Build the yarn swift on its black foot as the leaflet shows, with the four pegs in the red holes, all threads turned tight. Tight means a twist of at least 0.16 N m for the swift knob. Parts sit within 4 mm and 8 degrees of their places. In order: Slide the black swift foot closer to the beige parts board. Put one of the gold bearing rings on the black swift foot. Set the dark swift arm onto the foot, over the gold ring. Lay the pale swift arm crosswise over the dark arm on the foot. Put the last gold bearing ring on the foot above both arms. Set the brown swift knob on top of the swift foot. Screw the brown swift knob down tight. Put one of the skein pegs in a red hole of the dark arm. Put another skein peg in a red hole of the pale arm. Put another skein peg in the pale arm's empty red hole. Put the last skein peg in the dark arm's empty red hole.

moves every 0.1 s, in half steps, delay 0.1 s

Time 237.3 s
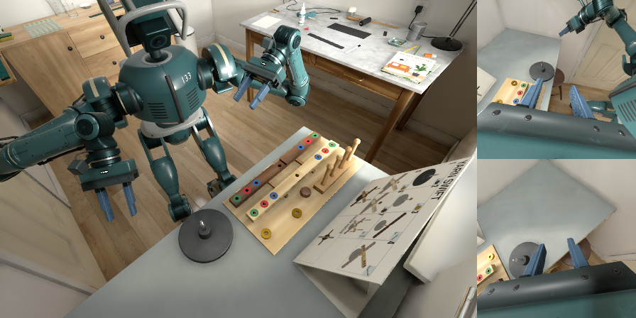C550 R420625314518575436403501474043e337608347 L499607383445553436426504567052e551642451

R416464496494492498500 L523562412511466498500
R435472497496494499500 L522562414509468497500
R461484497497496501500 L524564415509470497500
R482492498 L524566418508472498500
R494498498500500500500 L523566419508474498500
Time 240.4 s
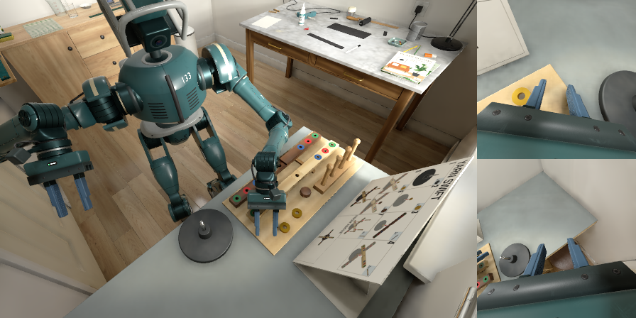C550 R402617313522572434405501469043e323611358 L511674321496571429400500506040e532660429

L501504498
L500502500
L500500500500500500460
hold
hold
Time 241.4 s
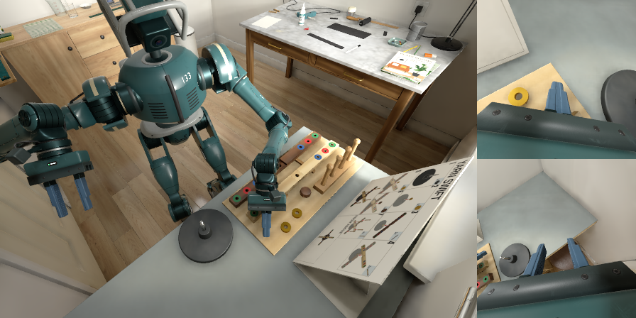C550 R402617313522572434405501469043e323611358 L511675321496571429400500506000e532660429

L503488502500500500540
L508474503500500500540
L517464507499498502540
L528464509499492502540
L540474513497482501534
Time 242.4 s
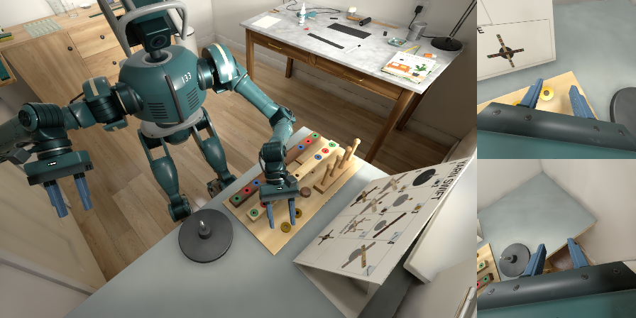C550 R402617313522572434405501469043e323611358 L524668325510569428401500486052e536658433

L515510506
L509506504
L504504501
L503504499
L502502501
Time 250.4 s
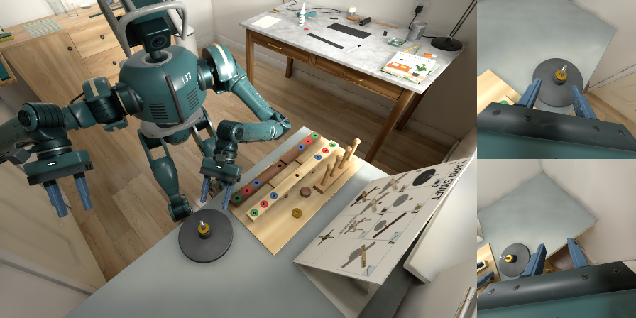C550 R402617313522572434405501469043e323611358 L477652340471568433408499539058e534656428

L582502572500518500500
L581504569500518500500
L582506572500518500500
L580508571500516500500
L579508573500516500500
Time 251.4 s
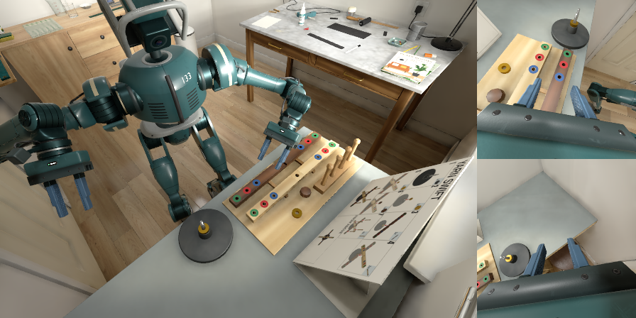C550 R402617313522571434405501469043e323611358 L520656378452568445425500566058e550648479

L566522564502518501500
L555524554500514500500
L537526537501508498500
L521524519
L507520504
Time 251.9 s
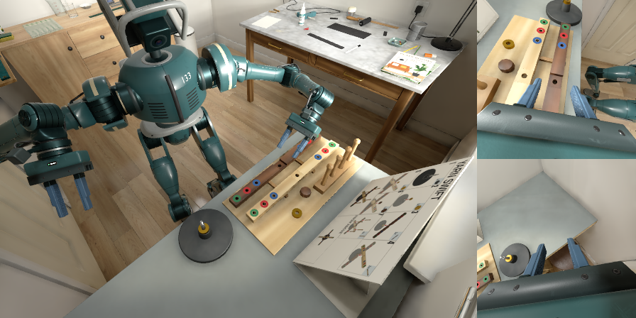C550 R402617313522571434405501469043e323611358 L535662392446568451433500574058e549643490

L500516500
L497510498
hold
L498502499
hold
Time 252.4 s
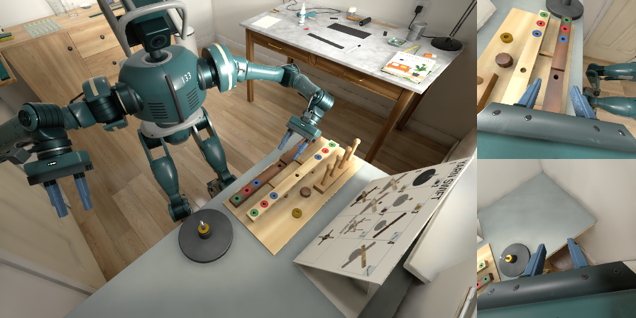C550 R402617313522572434405501469043e323611358 L535665392446568451433500574058e548644490

hold
hold
L500514500500500500490
L503528499
L503534499
L503530499
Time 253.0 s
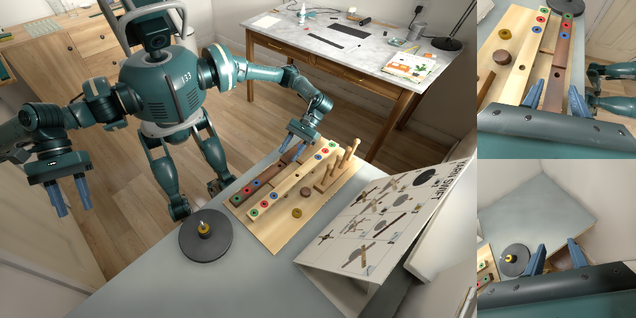C550 R403617313522572434405501469043e323611358 L535669392446568451433500574048e548646490

L500522500
L500516500
L500510500
hold
L500502500
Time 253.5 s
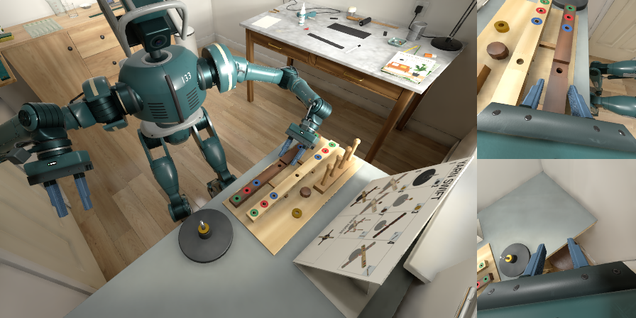C550 R403617313522572434405501469043e323611358 L535673392446568451433500574048e547647491

L500500500500502500460
L500500500500502500460
L500500500500500500460
L500500500500500500464
hold
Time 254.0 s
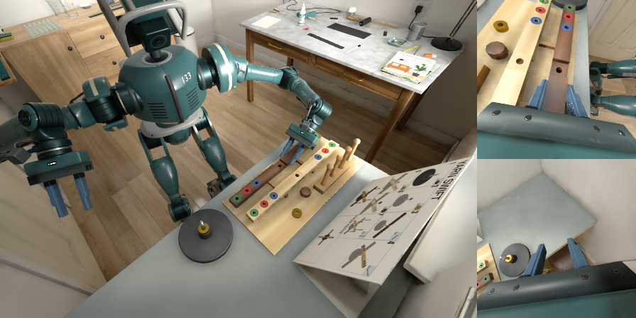C550 R402617313522572434405501469043e323611358 L535673392445568452434500575036e547647491

hold
L500484500
L495466497
L475444483
L451436469
L432442454499500502500
L419456445
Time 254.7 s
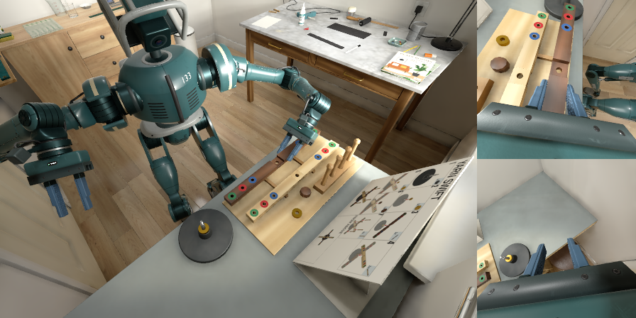C550 R403617313522572434405501469043e323611358 L528662387446569452434500575036e549647483

L414466442
L412470441
L412474441
L415478437
L416480436499502502500
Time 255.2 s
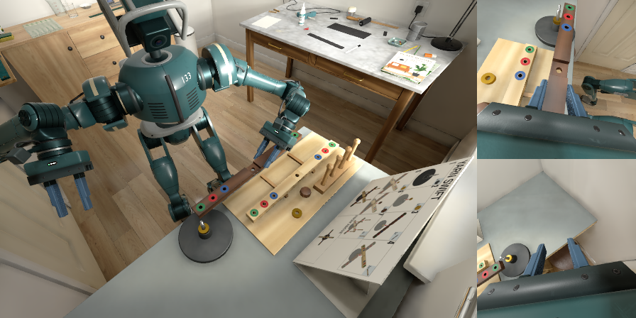C550 R403617313522572434405501469043e323611358 L505654372446569452434500575036e548652460

L418480432
L420482429
L421486427e462506402
L423490424
L426492423499502502500
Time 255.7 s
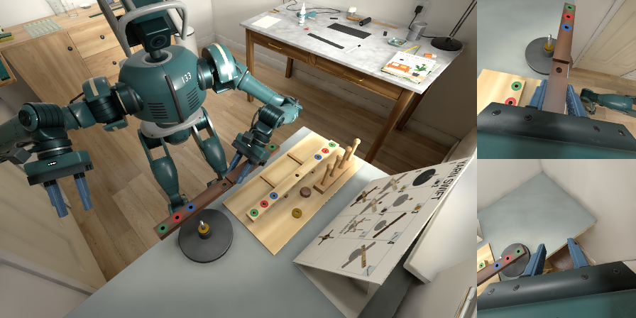C550 R403617313522572434405501469043e323611358 L483650354445569453434500576036e540653433

L433492431
L444496440
L458500455
L474502470
L487504484
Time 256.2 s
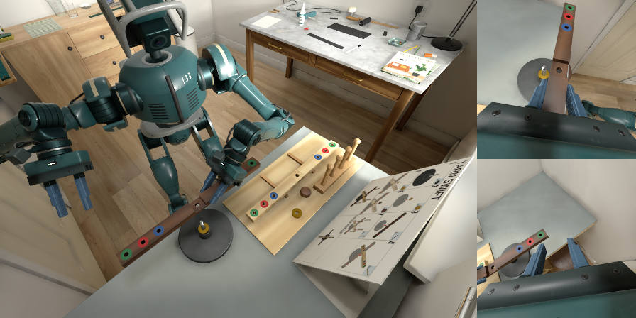C550 R402617313522572434405501469043e323611358 L468648338445569453435500576036e530651418

L494504491
L496504495
L499504497
hold
L502500501
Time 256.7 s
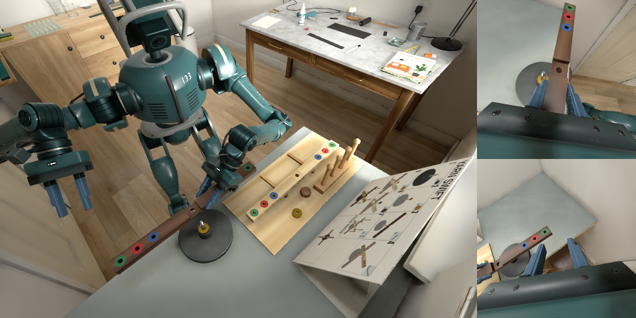C550 R402617313522572434405501469043e323611358 L466650336445569453435500576036e530651418

hold
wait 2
L510500490
L519502479
L525504474
L524506475
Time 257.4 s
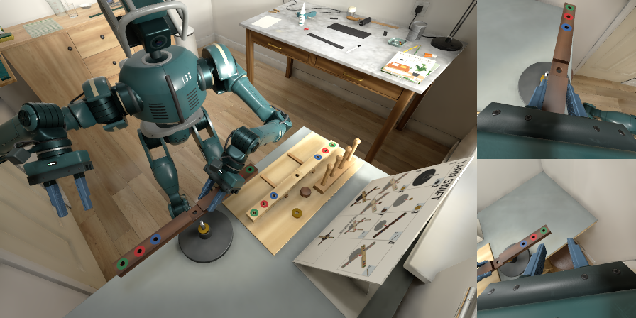C550 R402617313522572434405501469043e323611358 L469650333444569453435500576036e529650417

L516508484
L507514493
L501522498
L500528500
L500534500
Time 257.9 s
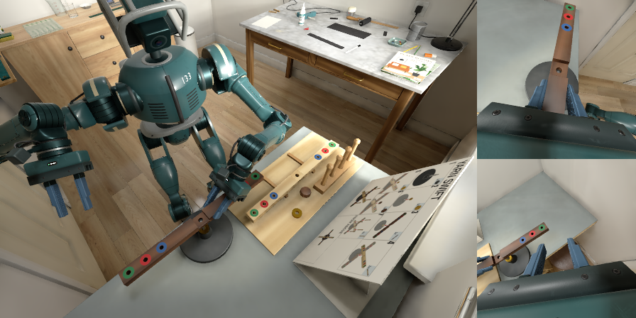C550 R402617313522572434405501469043e323611358 L472654330445569453435500576036e529652418

L500538500
L500536500
L499532502
L502518501
hold
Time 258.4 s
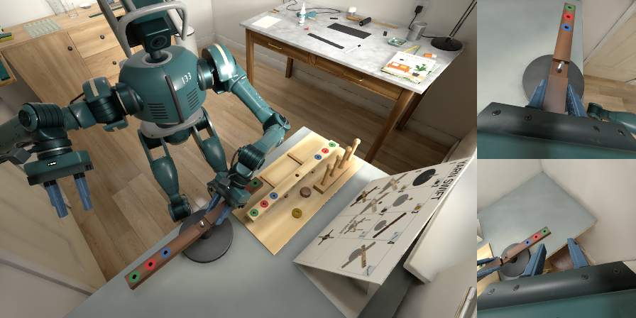C550 R403617313522572434405501469043e323611358 L471664330444568453435500576036e529656420

L500498500
hold
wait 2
L500500500500502500515
hold
hold
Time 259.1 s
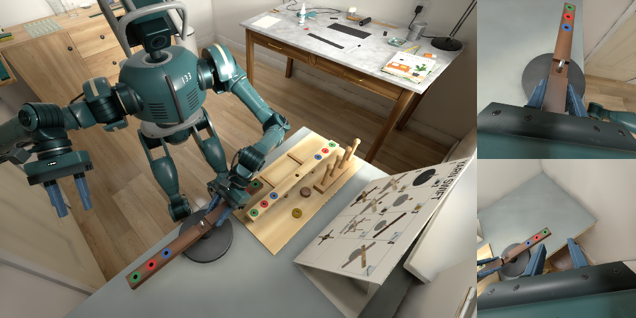C550 R402617313522572434405501469043e323611358 L471664330444569453436500577047e529656420

hold
L502492501
L505474506
L519454515500498500507e512486503
L539440529e523482513
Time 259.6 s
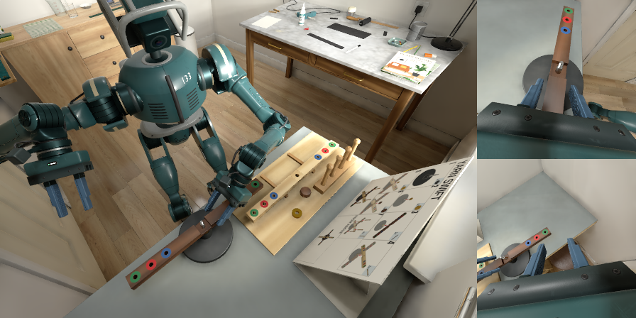C550 R402617313522572434405501469043e323611358 L473659332444569453435500576051e530654420

L561446542
L579468551
L590490556
L594500561501500498500
L594504561
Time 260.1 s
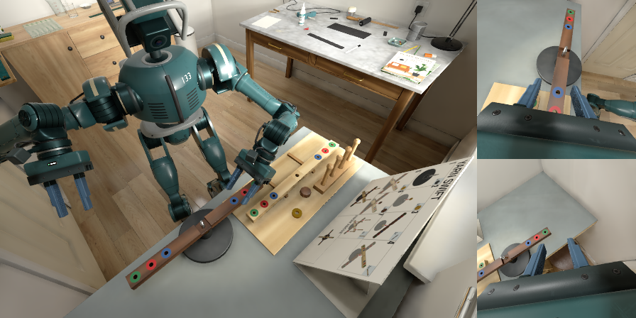C550 R403617313522572434405501469043e323611358 L494651345445569453435500576058e541651434

L595508562
L595510560503500499500
L593512558
L595512560501498498500
L594514561
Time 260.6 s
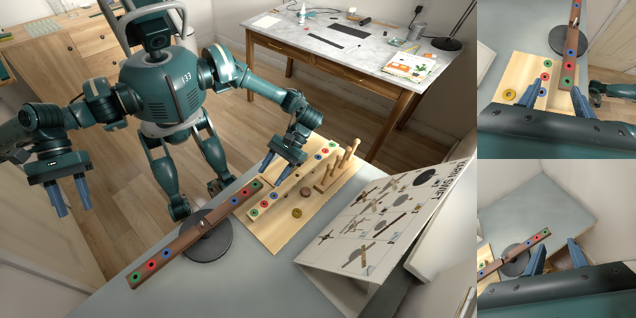C550 R402617313522572434405501469043e323611358 L520654361446570453434500575058e549650454

L592516560e510494560
L592518557501500498500
L588522555
L582526551503498499500
L563530538
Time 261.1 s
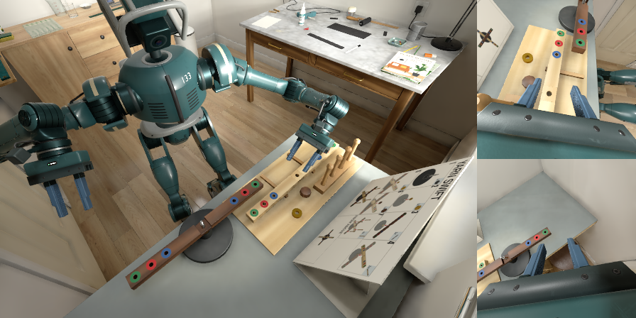C550 R403617313522571434405501469043e323611358 L544659376447570453434500575058e551647469

L539530521501500498500
L516524508
L504518501
L499512497
L497508498
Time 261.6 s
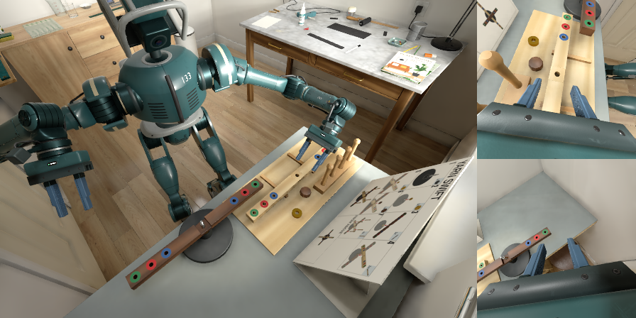C550 R402617313522572434405501469043e323611358 L549665379447571453434500575058e551648471

hold
hold
hold
L500514500500500500490
L500528500
L500532500
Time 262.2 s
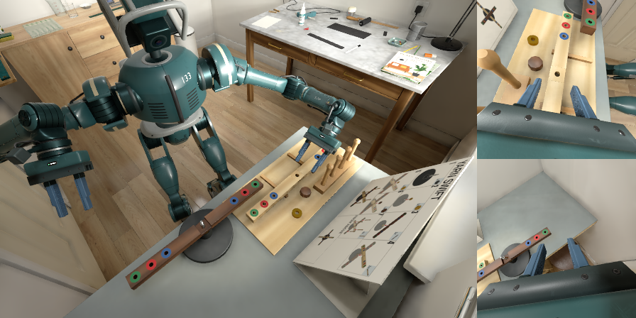C550 R402617313522572434405501469043e323611358 L549667379447571453434500575052e550649472

L501528498
L500522500
L498514499
L498508499
L500506500
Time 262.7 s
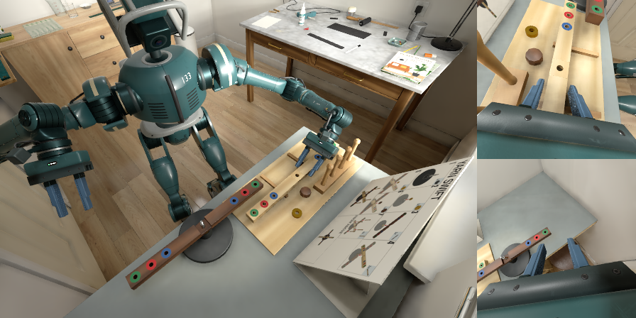C550 R403617313522572434405501469043e323611358 L549673378447571453434500575048e550650472

hold
hold
L500500500500500500460
L500500500500500500460
L500500500500500500460
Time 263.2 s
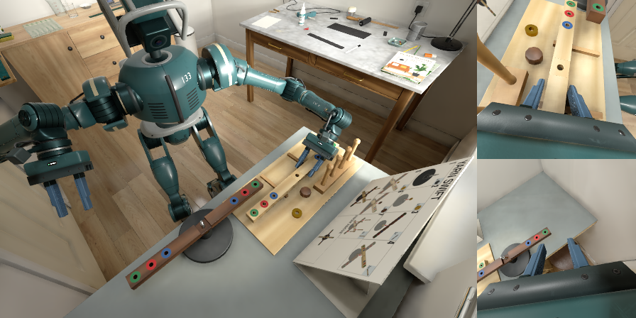C550 R402617313522572434405501469043e323611358 L549674378447571453434500575037e550650472

L500500500500500500463
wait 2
L500484500
L497464498
L477438487
L459426479500498500500
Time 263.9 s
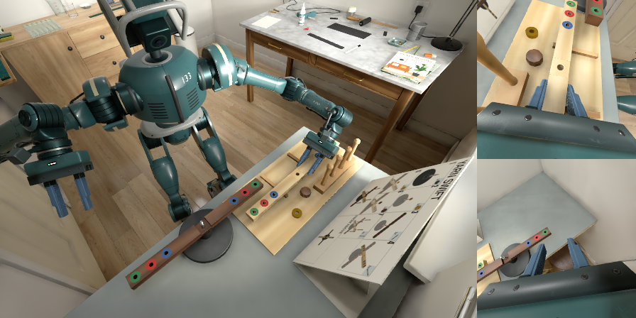C550 R403617313522572434405501469043e323611358 L548669378448571453433500575036e551649471

L452432475500488500500
L456446475499476502500
L457454474499468502500
L454454471499464502500
L445452467499464502500
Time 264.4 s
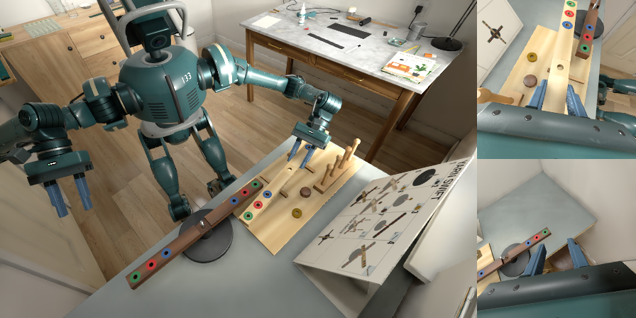C550 R403617313522572434405501469043e323611358 L536654371458572445420500560036e552645469

L439450466497464501500
L434450462499464502500
L431452463499464502500e495500429
L431458463499464502500e492498420
L431466463499464502500
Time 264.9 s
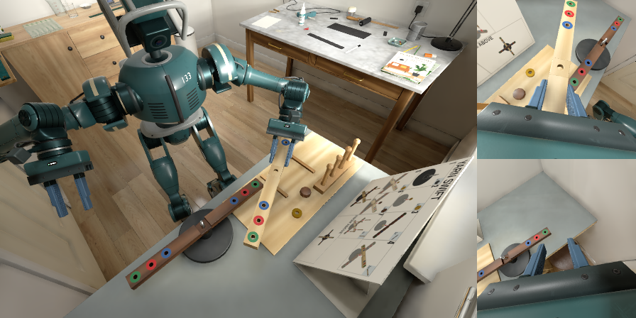C550 R403617313522572434405501469043e323611358 L519641362480572433405501530036e551644455

L431474463499466502500
L433482464499466502500
L431490466499466502500
L431496466499464502500
L433504467499464502500
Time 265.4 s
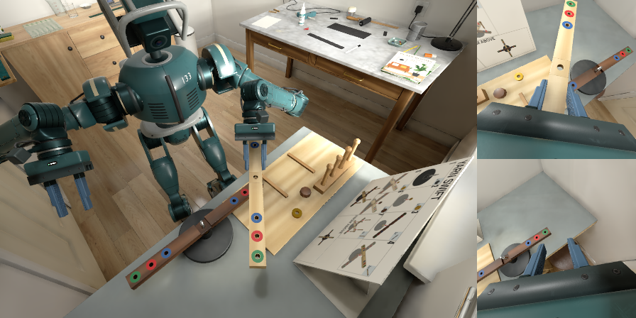C550 R403617313522572434405501469043e323611358 L501636353503571430400500497036e543640429

L434512470497464501500e451468419
L435518471498464499500e456450426
L437522472500464500500e451448430
L442526475499466502500e446448437
L448524477499466502500e442452444
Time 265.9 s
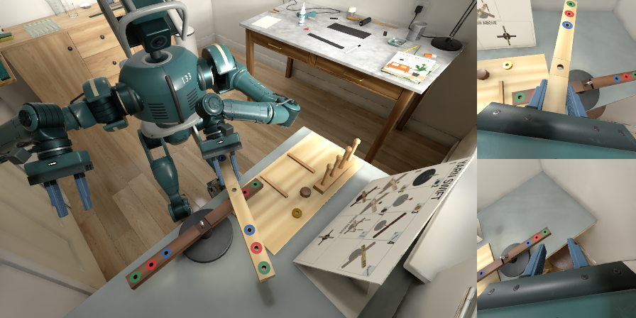C550 R403617313522572434405501469043e323611358 L483641344527571435407501463036e530629409

L457522481499464502500e438460448
L460520485499466502500e441464455
L461520486498474499500e445470463
L461518483498482499500e446476469
L464516485e461474479
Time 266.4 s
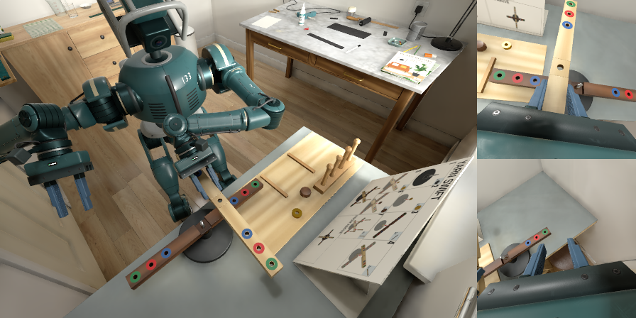C550 R403617313522572434405501469043e323611358 L472647340545571445422501437036e515621398

L472514488499498502500e476470489
L483510493e487480494
L491506496e492482497
L496506499e492486497
L498504499e494486498
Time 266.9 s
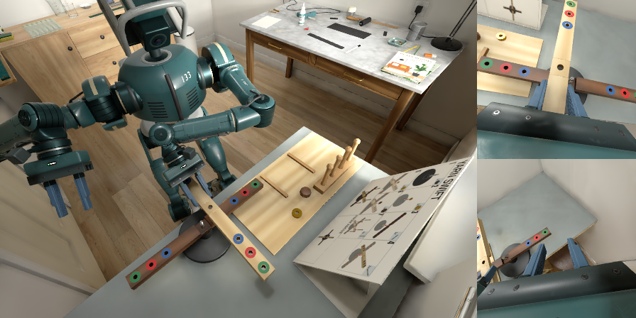C550 R402618313522572434405501469043e323611358 L467650337545571446424500435036e511615396

hold
hold
hold
hold
hold
L491500492e485484494
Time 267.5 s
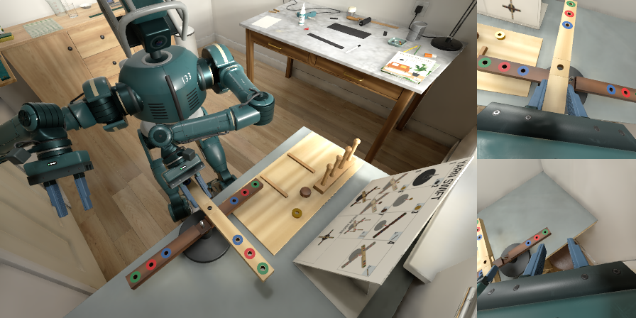C550 R403617313522572434405501469043e323611358 L466651337545571446424500436036e511614396

L481500482498498499500e472470491
L471502475e460466487
L469504474e462474489
L477506480500500500500e470484491
L488508489e486500495
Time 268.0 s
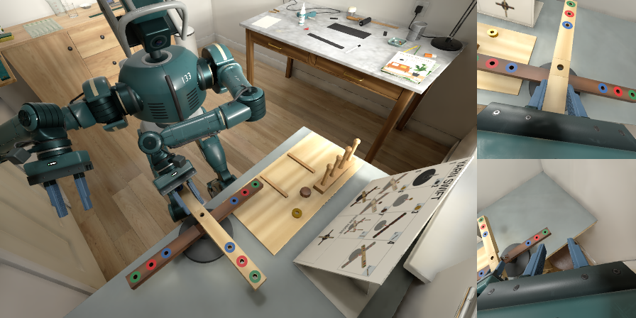C550 R402617313522571434405501469043e323611358 L460652332546571447424501435036e503608394

L495510497e497508498
L498514499e497508498
L500522500
L500530500
L502534501
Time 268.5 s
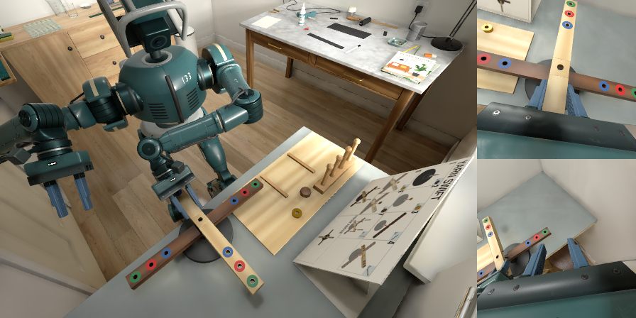C550 R402617313522572434405501469043e323611358 L460657331546571447424500435036e502610393

L500536500
L500534500
L500532500
L501518498
hold
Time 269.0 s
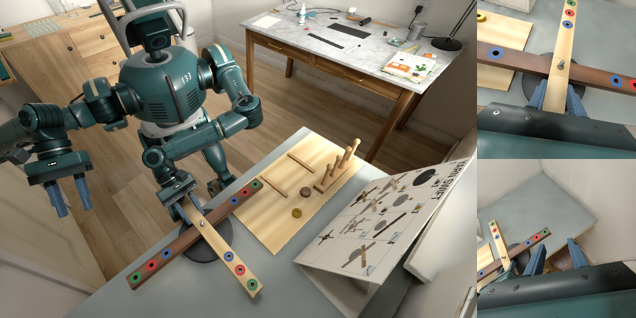C550 R403617313522572434405501469043e323611358 L460665331546571447424500435036e502615393

hold
hold
L500498500500500500515
hold
hold
hold
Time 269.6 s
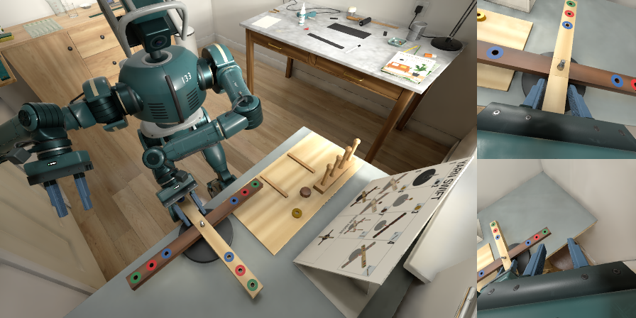C550 R402617313522572434405501469043e323611358 L460665331546571447424500435051e502615393

L499494502
L497480505
L494466508
L492456512
L505456511500502500500
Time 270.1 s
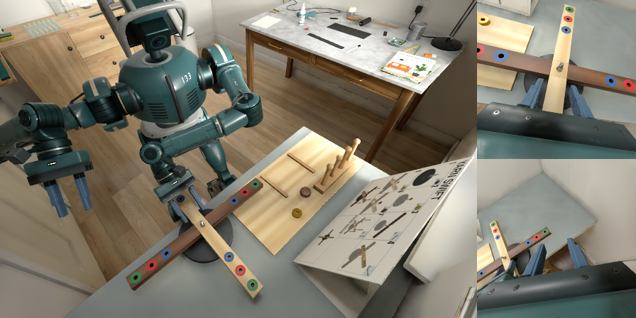C550 R403617313522572434405501469043e323611358 L459658333546571447424500435051e502611393

L526466508500504500500
L545478504498508499500
L554486503498514499500
L564492502498518499500
L581494502498522499500
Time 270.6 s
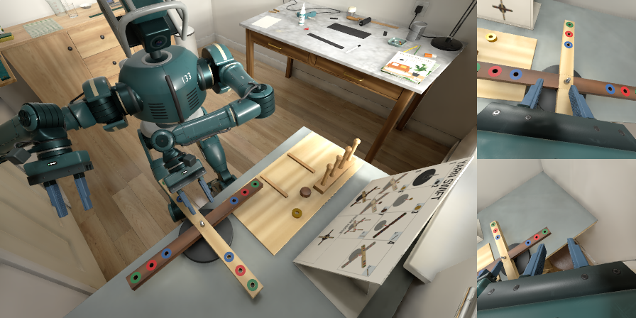C550 R402617313522572434405501469043e323611358 L470653334541570442418500442051e515608399

L594498501498524499500
L600500502498524499500
L600504505498524499500
L599508507496524499500e582506589
L601512508496522499500
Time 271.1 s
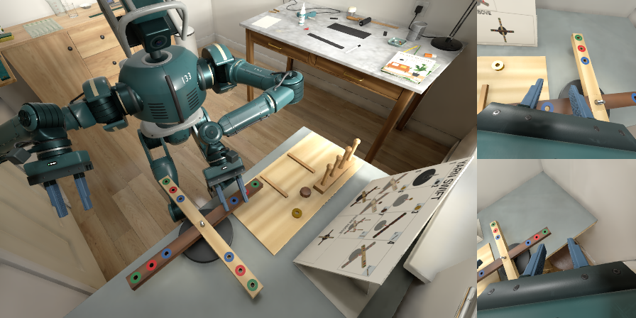C550 R402617313522572434405501469043e323611358 L496653335527569433407500462051e539609419

L601514511498522499500
L599518514498522499500
L598522516498522499500
L596526515498524499500e534512586
L593530512497526498500e524512575
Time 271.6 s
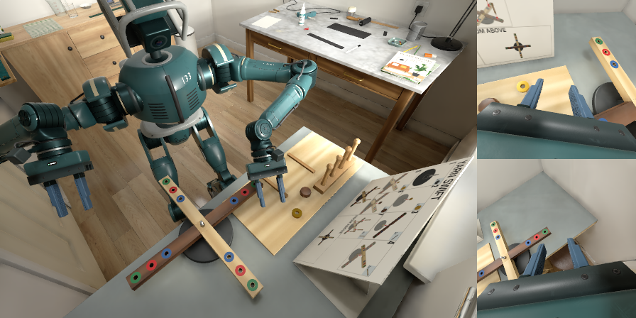C550 R402617313522572434405501469043e323611358 L522658338513567427402500482051e553613443

L581532509497522498500e517512560
L569538506498514499500
L548536501
L527532496
L509522494
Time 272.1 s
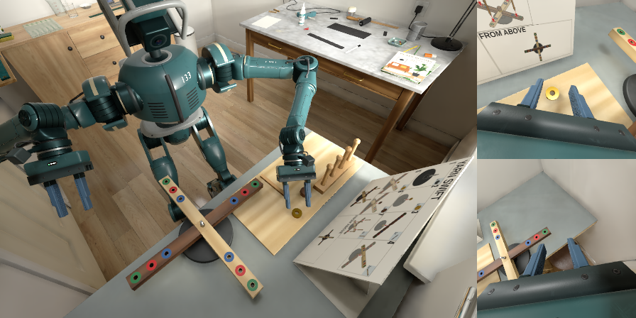C550 R402617313522571434405501469043e323611358 L538667339505566425400500493051e555617452

L501516496
L501510496
hold
L501502498
L500502500
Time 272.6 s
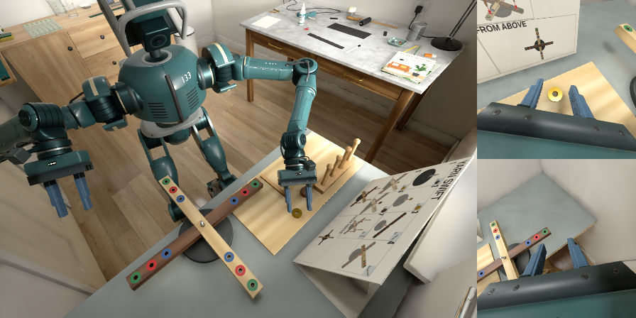C550 R402617313522572434405501469043e323611358 L538670338505566425400500493051e555618451

hold
hold
hold
L499510502500500500489
L496520502
L496522502
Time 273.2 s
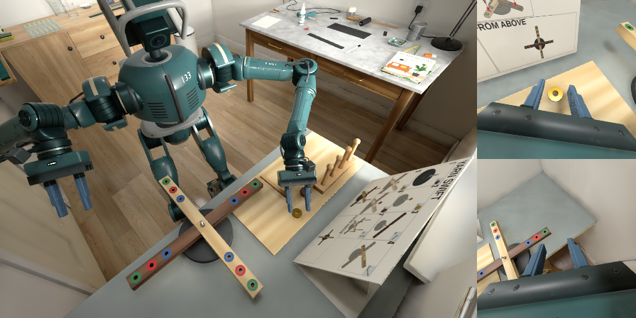C550 R402617313522572434405501469043e323611358 L538672338505566425400500493040e555619451

L497518501
L500514500
L500512500
hold
L499504502
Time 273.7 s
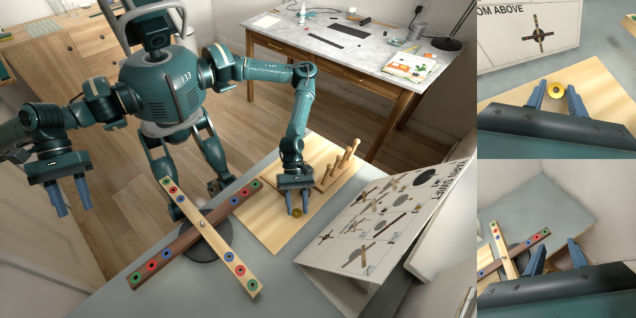C550 R403617313522572434405501469043e323611358 L537676338505566425400500493040e555621450

hold
L500502500500500500460
hold
hold
hold
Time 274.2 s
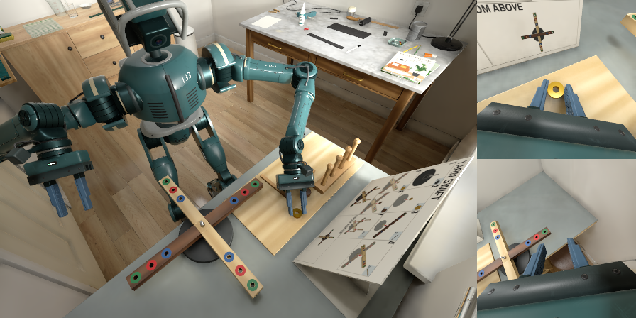C550 R402617313522572434405501469043e323611358 L537676338505566425400500493031e555622450

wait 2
L500482500
L494462498e503476499
L469440496500504500500
L441432491500508500500
L414436488500516500500
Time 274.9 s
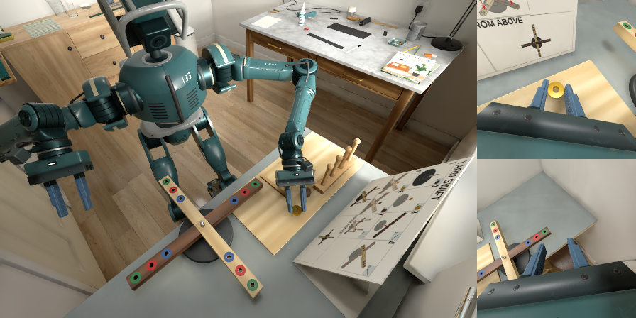C550 R403617313522572434405501469043e323611358 L533667338504566425400500495031e555616449

L399450485502524501500
L390462484502526501500e486478457
L389466482500524500500e482476452
L388470484500524500500e480480450
L386472486500524500500e477484448
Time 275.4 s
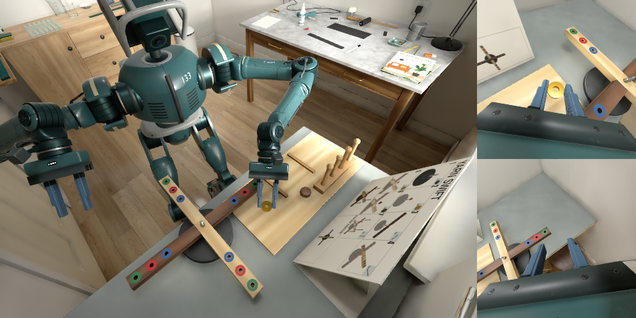C550 R402617313522572434405501469043e323611358 L506655334489567426401500515031e551611438

L386474486499524502500e472484445
L390480488499524502500e468482444
L396482490500526500500e470486451
L412488491500524500500e471494457
L435492492499516502500
